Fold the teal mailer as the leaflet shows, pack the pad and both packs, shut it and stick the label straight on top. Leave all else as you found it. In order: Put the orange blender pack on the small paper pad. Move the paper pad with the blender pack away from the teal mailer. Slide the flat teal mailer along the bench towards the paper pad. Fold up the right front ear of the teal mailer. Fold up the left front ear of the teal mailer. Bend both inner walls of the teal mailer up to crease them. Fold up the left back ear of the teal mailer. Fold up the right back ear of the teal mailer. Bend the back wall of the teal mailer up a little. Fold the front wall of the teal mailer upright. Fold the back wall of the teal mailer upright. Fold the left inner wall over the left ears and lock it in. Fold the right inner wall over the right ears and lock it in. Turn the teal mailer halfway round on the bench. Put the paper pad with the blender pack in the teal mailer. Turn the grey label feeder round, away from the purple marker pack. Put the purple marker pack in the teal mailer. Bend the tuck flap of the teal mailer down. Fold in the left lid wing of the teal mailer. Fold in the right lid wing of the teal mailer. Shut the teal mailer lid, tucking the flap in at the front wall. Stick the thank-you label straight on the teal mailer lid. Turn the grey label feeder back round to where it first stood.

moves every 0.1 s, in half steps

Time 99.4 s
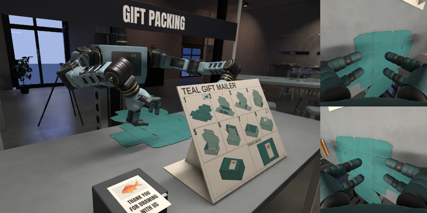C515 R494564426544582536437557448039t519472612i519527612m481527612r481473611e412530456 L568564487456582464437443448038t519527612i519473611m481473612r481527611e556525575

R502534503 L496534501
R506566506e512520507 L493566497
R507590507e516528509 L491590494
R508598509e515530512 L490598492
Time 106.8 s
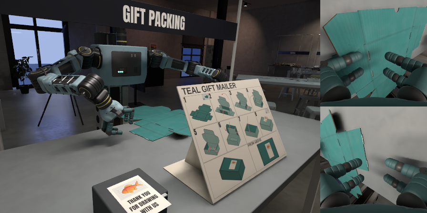C515 R469579438545582536437558448039t519472612i519528612m481528612r481473611e380536460 L561579514456582463437443448038t519527612i519472612m481473612r481527611e558529605

R458564495 L514564539
R483548500 L504548517
R495530503 L499530506
R506514508 L491514497
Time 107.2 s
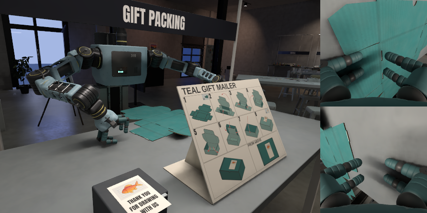C515 R464588437545582537437558448039t519472612i519528612m481528612r481473611e377538461 L563588518456582464437443448038t519527612i519473611m481473611r481527611e557531608

R511504512 L486506493
R513502513 L483504490
R511498509 L486502490499500503500m500498501
R506488506504500495500 L491490494496500508500
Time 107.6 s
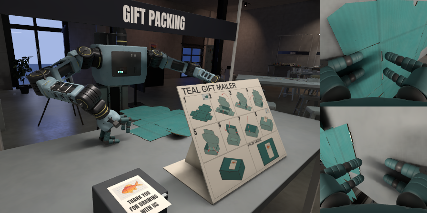C515 R466588439544582537437557448039t519472612i519527612m481527612r481473611e377539461 L561588517456582464437443448037t519527612i519474611m481474611r481527611e557531607

R502474503509500489500 L493476497490500514500
R501458504514500481500 L494460499483500518500i500498501m500498502e501492509
R502450506517500479500e490492499 L493450497482500520500m500499500
R507448510515500480500 L489448495485500517500
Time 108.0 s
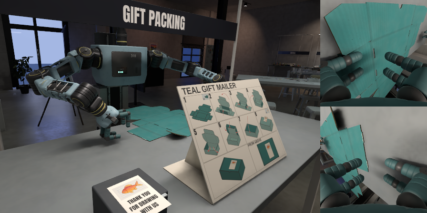C515 R466583439551575542442566452039t519472612i519527612m481528612r481473611e376538462 L560583516449575458442434453038t519527612i519472612m481472612r481527611e557530609

R513450513513500487500 L483450490490500514500i500501500
R521456517506500494500 L479456483i500501500
R525460522500500500500 L475460481498500501500i500500499
R526468524496500505500 L472468480502500496500i500500499
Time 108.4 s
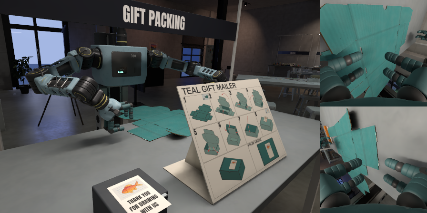C515 R470574442555571545445571455039t519472612i519527612m481528612r481473611e376537461 L556574513445571455445429455038t519527612i519473611m481473611r481527611e557530609

R524472525494500506500 L471472481504500492500i500499500
R512474521493500507500 L474472491507500493500
R498472523493500507500 L477472506508500490500
R478472539491500511500 L466472528509500489500
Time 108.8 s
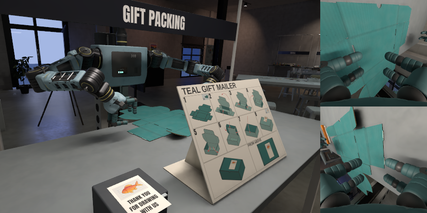C515 R472570446551575542442566452039t519472612i519527612m481528612r481473611e377535460 L552570512449575458442434452038t519527612i519473612m481473611r481527611e558528608

R463478563491500511500 L446478549511500488500
R451498588489500512500 L424498566509500489500
R446522602491500511500 L411520572508500490500
R452548600 L413550568507502493500
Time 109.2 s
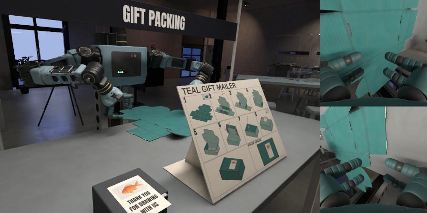C515 R464570460546581536438559448039t519472612i519527612m481528612r481473611e367531463 L540570523455581462438441449038t519527612i519473612m481473611r481527611e556524618

R463566585499498506500 L423566554
R477568559 L446566534
R487556535 L467554520
R493534519 L484532508500500500500
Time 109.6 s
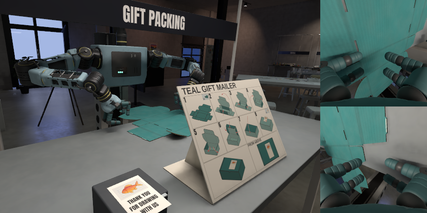C515 R460580469545582537437558448039t519472612i519527612m481528612r481473611e361530466 L531580528455582464437442448038t519527612i519473612m481473611r481527611e553523624

L493516504
hold
hold
hold
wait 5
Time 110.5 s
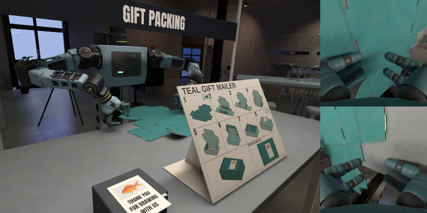C515 R460582470544582537437558448039t519472612i519527612m481528612r481473611e361530467 L531582528456582463437442448038t519527612i519473612m481473611r481527611e553523624

R513498508 L511496498
R533494516 L524492493498498501500
R563492532498496501500 L541488489498496504500
R589488546498494501500e584546470 L555486485496494505500
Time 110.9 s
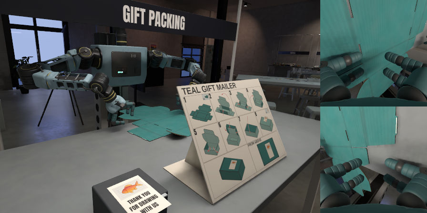C515 R465581473544582537437557448039t519472612i519527612m481528612r481473611e365533465 L534581527455581463438442448038t519527612i519473612m481473611r481527611e554524623

R608486557 L567482481494494506500
R619482562499494498500 L579480478492492506500
R623482564499494498500 L585478476492492506500
R624482566499492498500 L589476474493490507500
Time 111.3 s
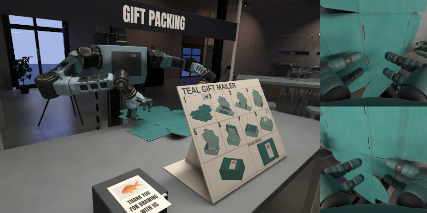C515 R487579484542582539439557444039t519472612i519527612m481528612r481473611e385541460 L549577523454578457443437448038t519527612i519473612m481473611r481527611e555525621

R624482566499492498500 L592474472493490507500
R623482564499492498500 L592474472491490508500e513508458
R623482564499494498500 L589478474490490507500
R623484564499494498500 L584482475492492506500
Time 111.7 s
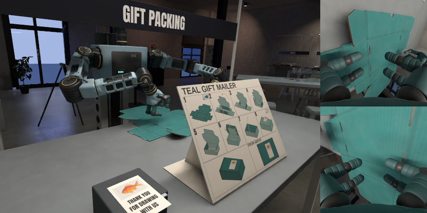C515 R506576493540582540442557442039t519472612i519527612m481528612r481473611e409545461 L563574519452573452449432448038t519527612i519473612m481473611r481527611e556526614

R623484564501494497500e633486533 L574492477493492504500
R619488562501494497500 L561502480495494503500
R603504553501496497500 L544518487497494502500
R582526543499496498500 L528532491
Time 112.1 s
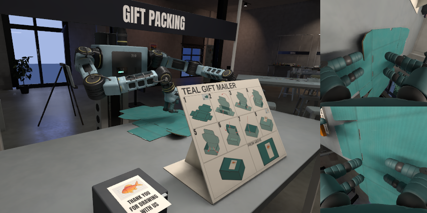C515 R526575504538582542444557440039t519472612i519527612m481528612r481473611e431543467 L575573515452570448453429448038t519527612i519473612m481473611r481527611e558529607

R549550527 L514540495
R522564512 L505540497
R502564496 L500534500500498500500
R493554493 L496528498
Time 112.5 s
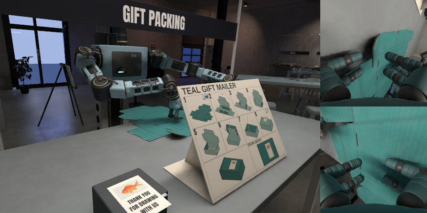C515 R533585507538582542445557439039t519472612i519527612m481528612r481473611e437545473 L577581514452570447454428448038t519527612i519473612m481473611r481527611e557531604

R491540494 L485520488498500501500
R492526496 L476512475497500502500
R495516496 L469504468493500504500
L468496466492500506500
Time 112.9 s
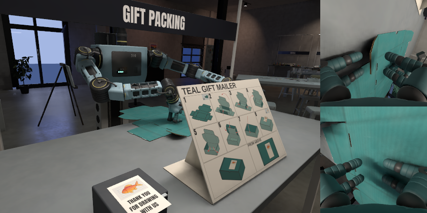C515 R532589506538583542445557438035t519472612i519524609m481523609r481473611e435547473 L574583510451567445455426450038t519527612i519473612m481473611r481527611e557533602

R497510499 L474480472490500509500
Ri500506503m500506503 L479464480486500512500
Ri500507504m500507504 L482460481488500511500
Ri500508504m500508504 L479464480491500508500
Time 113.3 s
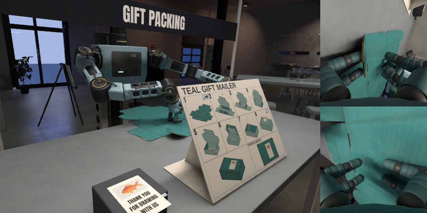C515 R532589506538583541445556438034t519472612i519523609m481523609r481473611e435547473 L570578506447561441459420455038t519527612i519473612m481473611r481527611e557534602

Rm500509505 L476472475498500501500
Ri500509505m500510505 L473480470503500498500
Ri500510505m500510505 L469488465507500493500e505488482
Ri500511505m500511505 L464494461509500492500
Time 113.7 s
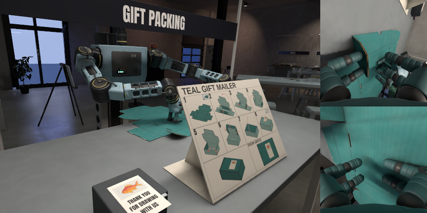C515 R532589506538583541445556438035t519472612i519524610m481524610r481473611e435547473 L566575502447562442459421454038t519527612i519473612m481473611r481527611e557533600

Ri500511505m500511505 L463500460510500491500
Ri500512505m500512505 L463506460510500491500
Rm500512506 L463516460512500489500
Ri500512505m500513506 L464526461513500487500
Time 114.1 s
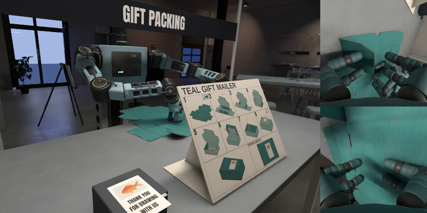C515 R532588506538583541445556438036t519472612i519525611m481525610r481473611e436547473 L560576495451568446454427449038t519527612i519473612m481473611r481527611e558532595

Ri500513504 L468534466514500486500
Ri500513504m500514505 L474540472514500486500
L481538479514498486500
Ri500513504m500514505 L487534487514498488500
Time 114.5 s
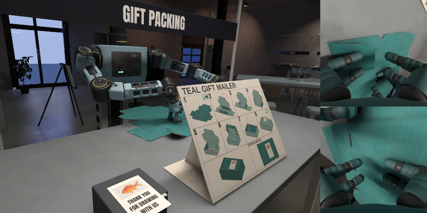C515 R532588507538583541445556438037t519472612i519526611m481526611r481473611e436547473 L556583490458577453448437443038t519527612i519473611m481473611r481527611e557533589

Ri500514504m500514505 L493526493512500489500
R496512498m500515505 L495516496
R497498499 L500496500504500495500
R498480501m500515505 L504472507
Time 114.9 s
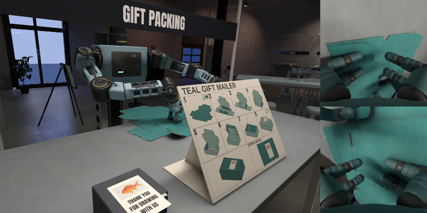C515 R532588507538583541445556438038t519472612i519527611m481527611r481473611e436547473 L555586490460581456446441440038t519527612i519473611m481473611r481527611e557533587

R498450501i500513504e502478489 L512436514
R496422498m500512503 L516412520503500498500i500501500m500501500r500499500
R486412483i500500498m500501498 L524406532512500489500
R472422461i500496496m500495496 L531420542523500480500
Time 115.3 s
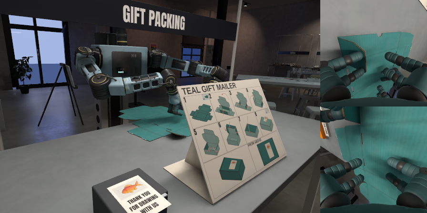C515 R532576505538583542445556439043t519472612i519531615m481532616r481473611e436542471 L559572494464584459444445438037t519527612i519473611m481474611r481527611e559528590

R454442432i500495496m500494495 L541448550538500467500
R441460412 L545474552547500459500
R430472400 L540490545544500461500e502462470
R428476397 L529498536535500469500m500499500e500470478
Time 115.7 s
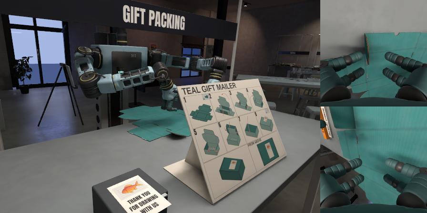C515 R522569490539582542445557439039t519472612i519528612m481527612r481473611e427540464 L567568502483597481436474428037t519527612i519474611m481474611r481526611e559521588

R428476397 L517498522
R428476397 L507498510510500491500
R430476400e443480476
R434478405 L498500501
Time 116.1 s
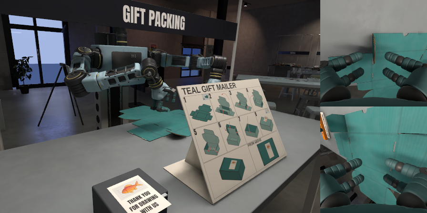C515 R510565473539582542445557439039t519472612i519528612m481527612r481473611e416538459 L569567504489599487434483426037t519527612i519474611m481473611r481526611e559518587

R447482422
R463488445
R478494471
hold
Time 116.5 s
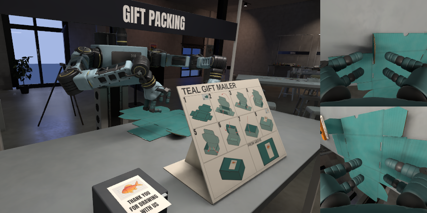C515 R505563464538582542445557439039t519472612i519528612m481527612r481473611e411536457 L569568504489599487434483426037t519527612i519474611m481473611r481526611e559518587

hold
hold
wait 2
L494514499502502499500t500498499i500502499m500503499r500498499
L494532494t500493497i500510496m500510496r500490496
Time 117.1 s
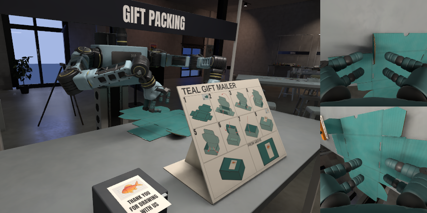C515 R504563463538582542445557439039t519472612i519528612m481527612r481473611e410536457 L568569504489599488434484427035t519526611i519475611m481474611r481525611e559518587

L491556490503502498500t500498498i500502498m500503498r500498498
L489570488503500498500t500498499i500502499m500502499r500498499
L488574489503500498500t500499500
L490568492
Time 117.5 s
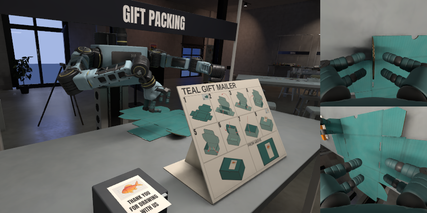C515 R504563463538582542445557439039t519472612i519528612m481527612r481473611e411536457 L567580502490599490434486427028t519522609i519478609m481478609r481522609e559522584

L492552496
L496536498
L497518499
hold
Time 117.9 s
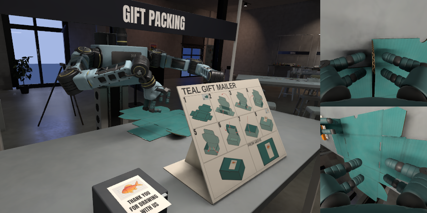C515 R504563463538582542445557439039t519472612i519528612m481527612r481473611e410536457 L567587502490599490434486427027t519522609i519478609m481478609r481522609e558525582

hold
Lt500495500i500506500m500506500r500494500
Li500510500m500511500r500490500
Lt500495500i500505500m500505500r500495500
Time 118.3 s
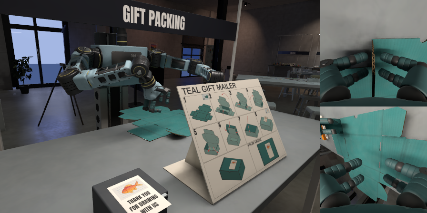C515 R504563463538582542445557439039t519472612i519528612m481527612r481473611e410536457 L567587502490599490434486427019t519518609i519482609m481482609r481518609e558525582

Lt500495500i500505500m500505500r500495500
Lt500495500i500504500m500503500r500496500
Lt500496497i500507496m500507496r500493496
Lt500499499i500501499m500501499r500499499
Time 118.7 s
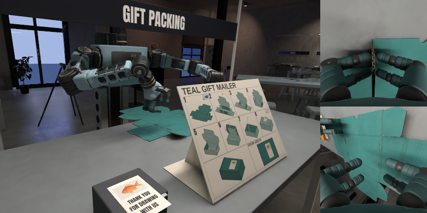C515 R504563463538582542445557439039t519472612i519528612m481527612r481473611e411536457 L567587502490599490434486427006t519512608i519489608m481489608r481511608e558525582

Lt500499500i500500501m500500501r500500501
R498498501 Li500499502m500499502r500501502
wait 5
L497498499
R495500496 L495498496500502500500
R494502492502502499500 L491498490
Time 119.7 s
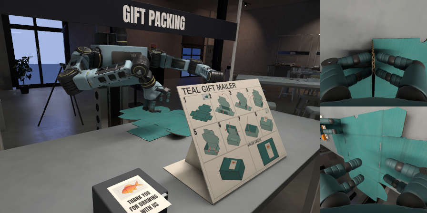C515 R504563463538582542445557439039t519472612i519528612m481527612r481473611e411536457 L566587501490599490433486427007t519512609i519489609m481488609r481511609e558525582

R493504486 L484498477500504500500
R492504484503502498500 L478498464500506500500
R490504482 L472498451500508500500
R489506481502502496500 L466498443499510498500
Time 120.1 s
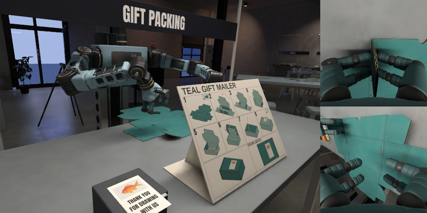C515 R503563461539581543445558440039t519472612i519528612m481527612r481473611e409536457 L564587496489599490431486429007t519512609i519489609m481488609r481511609e556526577

R488508475502504496500 L462498436499510498500
R486508468502504496500 L460498433499512498500
R484508462502506496500 L459498431500512500500
R483510461504506495500 L461500435500512500500
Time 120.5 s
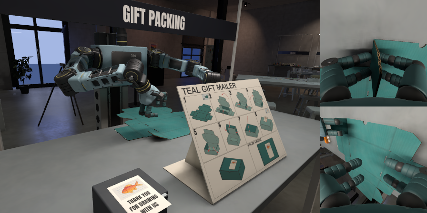C515 R501565454543580543445561443039t519472612i519528612m481527612r481473611e407537457 L556587483489599491426486434007t519512609i519489609m481488609r481511609e552526565

R483512461504506495500 L464500442500510500500e461494435
R482512459504504495500 L469498451497508499500
R482510459504504495500 L478498464497506499500
R482510459504506495500 L484498477t500506500i500494499m500494499r500506499
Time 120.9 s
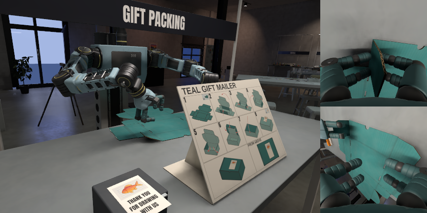C515 R499567448546577544445564446039t519472612i519528612m481527612r481473611e405537457 L552587475488599492423486438007t519512609i519489609m481488610r481511609e546525555

R482512459504506495500 Lt500511500i500491500m500489499r500509500
R482512459504506495500 L495498496t500506500i500495500m500493499r500505500
R482512459505506497500 Lt500509501i500490501m500490501r500510501
R482512459505506497500 L499494503t500504500i500493500m500495500r500507500
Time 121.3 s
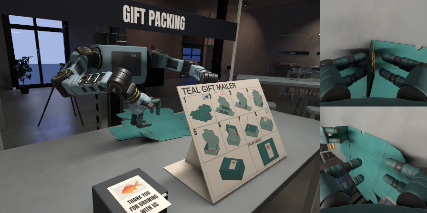C515 R495569439550574545445567450039t519472612i519528612m481527612r481473611e404538457 L551587473488599491423486438027t519522610i519479610m481478609r481521610e545525554

R483512461504506495500 L502480506t500506502i500492502m500493503r500509502
R484510462 L502460506t500504502i500495502r500505502
R484510462502504496500 L494434506498500504500m500497502
R485508464502504496500 L481414503494500509500
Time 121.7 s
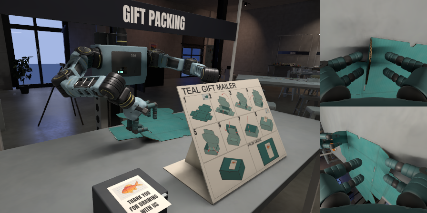C515 R493571432553572545446570453039t519472612i519528612m481527612r481473611e405538457 L551579474488599490423484438038t519527612i519473612m481473611r481527611e546523555

R487508470503506498500 L450416497485500520500
R489506476503504498500 L418430490477500527500
R490504482502504499500 L387454487473500535500e517514529
R492504484501502497500 L372474485471500536500e513524527
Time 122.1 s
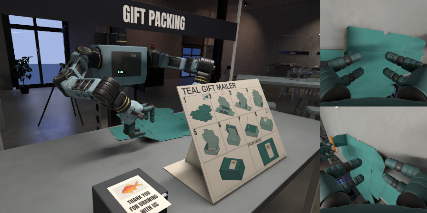C515 R491573428555570546446571456039t519472612i519528612m481527612r481473611e407537457 L536568471473594478427465442038t519527612i519473612m481473611r481527612e549522559

R493504486 L365500492475500534500
R494502487501502497500 L364522498479500529500
L365540504484502523500
R499500498 L375548507488502518500
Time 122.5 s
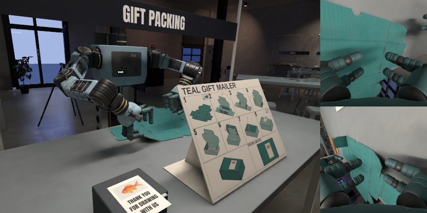C515 R490573425556569545446572457039t519472612i519528612m481527612r481473611e407537457 L513571470459585468433448447038t519527612i519473612m481473611r481527612e550528563

L397544509492500513500
L425532507494500509500
L458518506
hold
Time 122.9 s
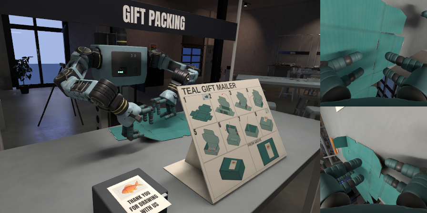C515 R490573425556569545446572457039t519472612i519528612m481527612r481473611e407537457 L502576471455582465436443449038t519527612i519473612m481473611r481527612e549534564

L495502503
hold
L499498503498500501500
hold
hold
